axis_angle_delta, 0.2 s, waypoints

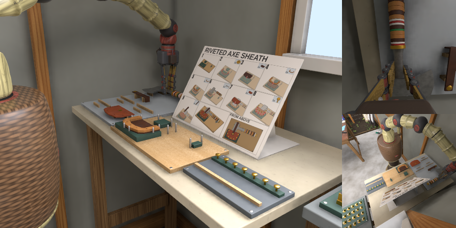R 813 253 31, -1 0 -100, -100 6 1, 22. Base. Camera -28 -859 371, 58 75 -32, 79 -61 0

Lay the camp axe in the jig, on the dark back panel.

position: 0.0 0.0 0.2; rotation: 0.12 -0.93 0.35 0.1; gripper: 0.0
